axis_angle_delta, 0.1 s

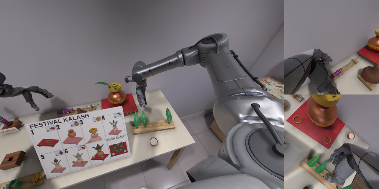R 565 -254 870, -69 8 -72, 70 -18 -69, 37, tips 14 24 134, 25 78 136, 6 78 135, -11 78 131. L 802 292 924, -22 -32 -92, -92 38 8, 99, tips 9 7 134, 25 -109 135, 6 -109 135, -12 -110 131. Base. Head -26 42. Camera 132 -38 1398, 66 -33 -67, -44 -90 0

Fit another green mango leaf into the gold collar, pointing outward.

right position: -0.3 -0.1 -0.8; rotation: -0.13 0.49 -0.86 1.2; gripper: 3.7; thumb: 0.0 0.0 0.0
left position: 0.1 0.1 -0.1; gripper: 9.9; thumb: -0.1 0.0 0.0
base: 0.0 0.0 0.0
head: 0.1 0.0
